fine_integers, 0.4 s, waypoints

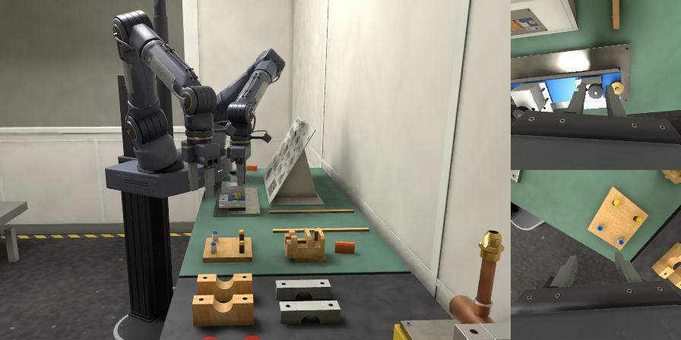R 434 -415 162, 0 0 -100, 93 -38 0, 62. L 366 -97 100, 1 0 -100, 32 -95 0, 31. Base. Camera 1017 -1212 449, -46 86 -24, 88 47 0
43381,-41530,16190,26059,17530,34,6180,36626,-9740,10011,-30959,-5107,-96,3085,0,0,0

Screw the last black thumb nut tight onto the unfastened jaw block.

43389,-41503,16208,26049,17629,55,6180,36575,-9714,10008,-30981,-5054,-95,0,5,35,-9
